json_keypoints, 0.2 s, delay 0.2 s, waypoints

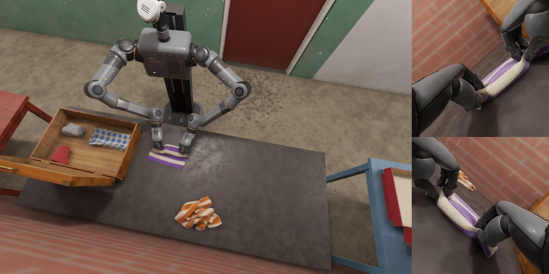R 508 -13 788, 38 7 -92, 91 14 39, 2, tips 17 38 123, 24 56 125, 6 57 124, -13 50 120. L 523 130 788, 43 -12 -90, -86 25 -45, 6, tips 19 -38 122, 25 -59 125, 6 -62 125, -13 -56 122. Base. Camera 930 286 1999, -39 -1 -92, -9 100 3
{"right": {"points": [462.7, -21.5, 899.0, 498.4, -14.2, 784.2, 518.4, -11.0, 792.8], "thumb": [17.3, 38.1, 122.7], "index": [24.3, 56.4, 124.9], "middle": [5.6, 56.8, 124.3], "ring": [-12.9, 50.4, 119.7]}, "left": {"points": [471.1, 144.5, 895.0, 511.4, 133.4, 781.8, 533.7, 126.8, 793.4], "thumb": [18.8, -38.0, 121.9], "index": [24.6, -58.8, 124.7], "middle": [5.6, -61.9, 124.7], "ring": [-13.4, -56.3, 122.2]}, "base": [0.0, 0.0, 0.000]}

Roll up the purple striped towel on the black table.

{"right": {"points": [479.9, -25.3, 912.0, 502.5, -18.7, 793.9, 521.5, -15.8, 799.4], "thumb": [23.2, 75.7, 101.7], "index": [22.3, 31.2, 112.7], "middle": [5.6, 43.8, 118.2], "ring": [-12.2, 47.8, 118.5]}, "left": {"points": [491.1, 143.6, 908.4, 519.6, 132.7, 791.9, 537.8, 127.8, 798.5], "thumb": [22.7, -72.5, 102.8], "index": [22.5, -33.7, 112.6], "middle": [5.6, -48.3, 118.6], "ring": [-13.5, -53.2, 121.0]}, "base": [-0.1, 0.0, -0.001]}
